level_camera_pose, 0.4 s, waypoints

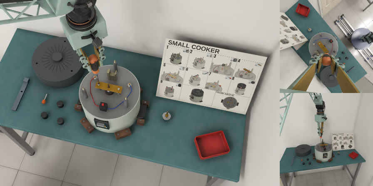R -165 1019 619, 2 100 -1, -88 1 -48, 32. Base. Camera 2141, 0 90 44, 100 0 0
R459755405502600499412501452032 B500500500

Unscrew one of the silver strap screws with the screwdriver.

R458756405502600499435501424000
